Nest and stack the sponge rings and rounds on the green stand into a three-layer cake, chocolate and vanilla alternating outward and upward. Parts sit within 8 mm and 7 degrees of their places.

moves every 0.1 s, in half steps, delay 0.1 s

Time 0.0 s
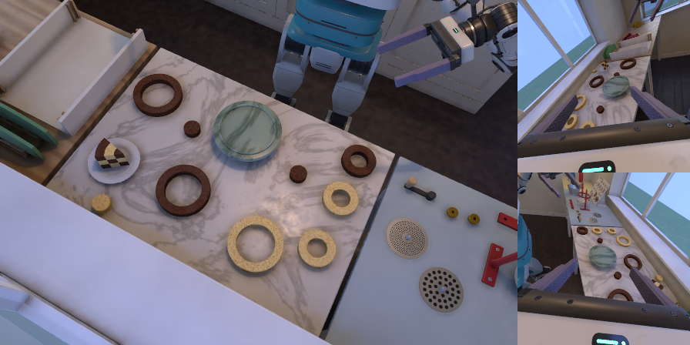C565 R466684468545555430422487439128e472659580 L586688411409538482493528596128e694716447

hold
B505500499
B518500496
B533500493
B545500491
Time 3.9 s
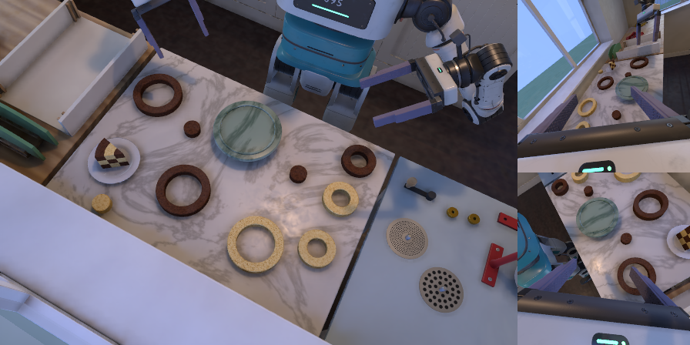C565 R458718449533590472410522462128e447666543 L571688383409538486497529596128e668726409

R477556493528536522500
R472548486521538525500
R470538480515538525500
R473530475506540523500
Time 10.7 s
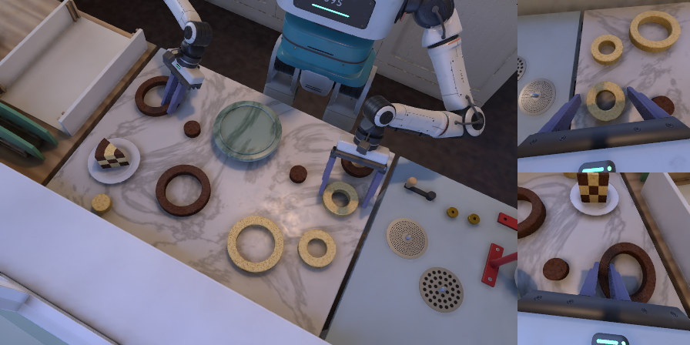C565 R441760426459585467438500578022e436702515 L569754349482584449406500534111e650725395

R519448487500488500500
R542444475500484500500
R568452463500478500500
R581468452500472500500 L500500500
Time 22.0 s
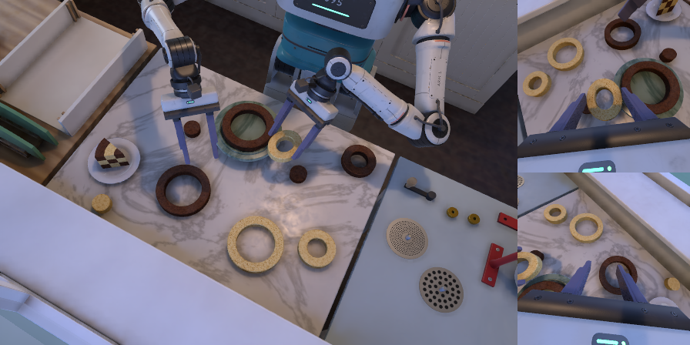C565 R474726365514582445403500477060e440695468 L525737384458584466438501578084e615714382

L418482565501528502500
L425494559501522502500
L440508549500518500500
L462518532500512500500
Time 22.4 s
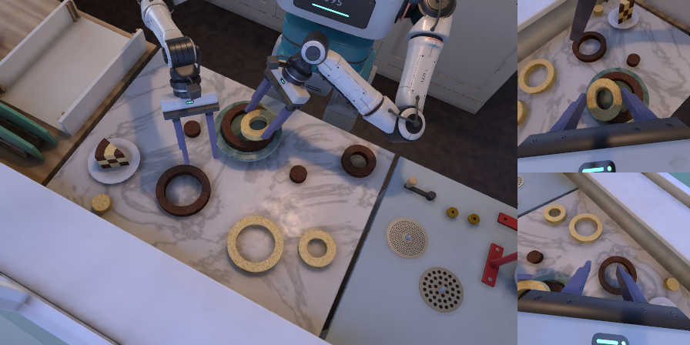C565 R474726365513582445403500477060e440695468 L507734398452584476455500589084e599711383

L484522514501506502500
L495516504
L500508500
hold
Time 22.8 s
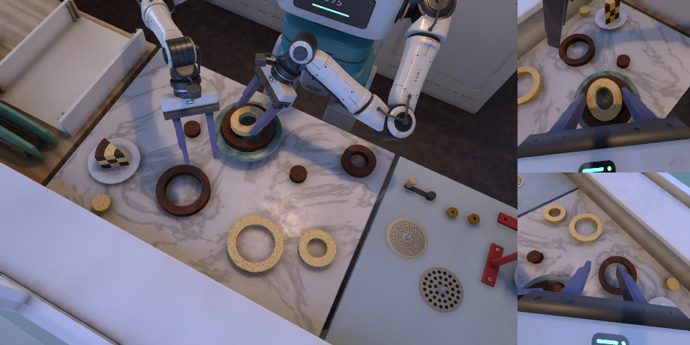C565 R474726365513582445403500477060e440695468 L501738402450584479461500592084e596712385

hold
hold
L503504501
L504510505
L503514503
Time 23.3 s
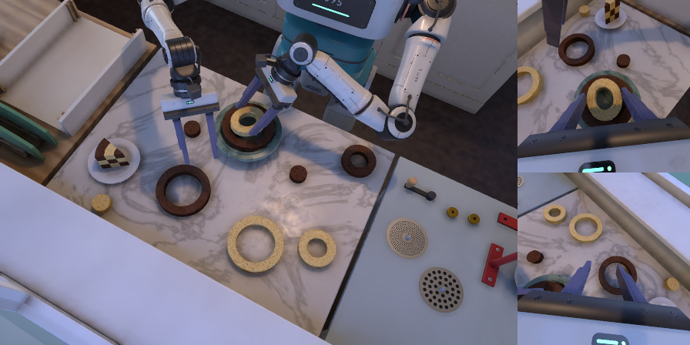C565 R474726365513582445403500477060e440695468 L502739402450584479461500592084e596713385

L501516502
L500518500
L500516500500500500521
L500510500
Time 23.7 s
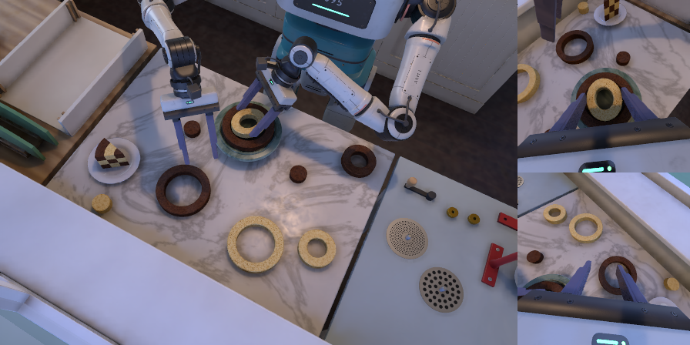C565 R474726365513582445403500477060e440695468 L502742403450584479461500592084e597715386

hold
hold
hold
hold
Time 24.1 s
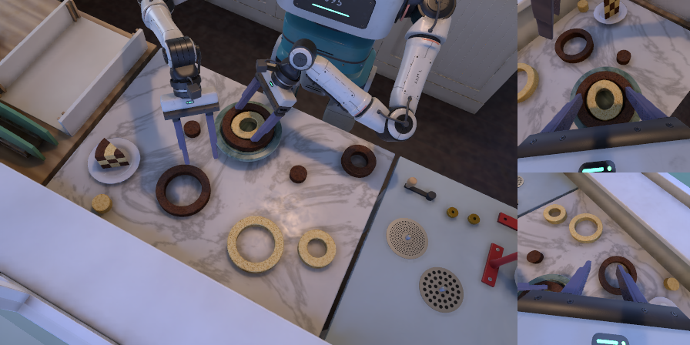C565 R474726365513582445403500477060e440695468 L502744403450584479461500592105e598715386

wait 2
L502490493
L503480482500500500460
L508482460498496501460
L512490435498492501460
